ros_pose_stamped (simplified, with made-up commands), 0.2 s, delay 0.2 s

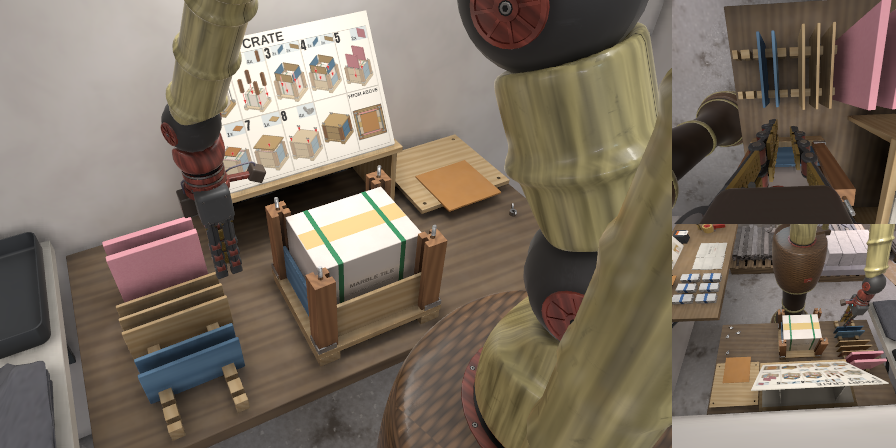R 597 60 238, -1 -1 -100, 96 -28 -1, 19. Base. Camera -40 346 917, 57 -48 -67, -67 -75 -3
pose: {position: {x: 0.5975, y: 0.0597, z: 0.2376}, orientation: {x: -0.801, y: -0.599, z: 0.006, w: 0.001}}
gripper: {position: 0.0190}
base: {forward: 0.0000, left: 0.0000, turn_left: 0.000}

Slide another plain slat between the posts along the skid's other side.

pose: {position: {x: 0.6649, y: 0.1319, z: 0.1831}, orientation: {x: -0.801, y: -0.599, z: -0.003, w: 0.002}}
gripper: {position: 0.0220}
base: {forward: -0.0001, left: 0.0001, turn_left: 0.000}
